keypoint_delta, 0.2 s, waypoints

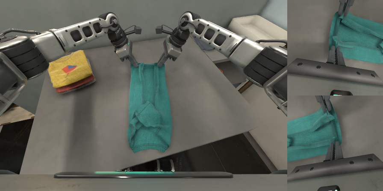R 81 402 461, -42 91 -2, 0 2 100, 4. L -41 403 459, 42 91 -2, 1 -2 -100, 4. Base. Head 0 56. Camera 1245, 0 83 56, 100 0 0

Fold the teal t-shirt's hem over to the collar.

R500485492499499504499499495 L500483493500501505500500496 B501500500 E500499
